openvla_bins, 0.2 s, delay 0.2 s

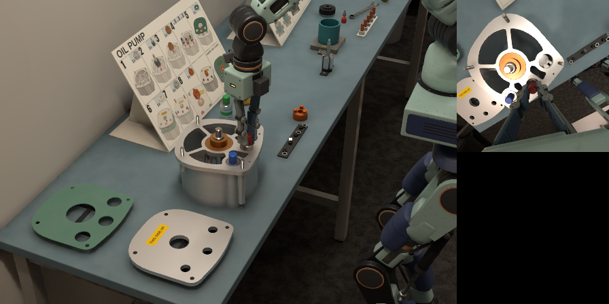R 45 -42 1666, 1 81 58, 70 -43 58, 19. Base. Camera 1101, -1 -81 -59

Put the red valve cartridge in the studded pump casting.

129 130 130 128 128 128 18 128 128 128
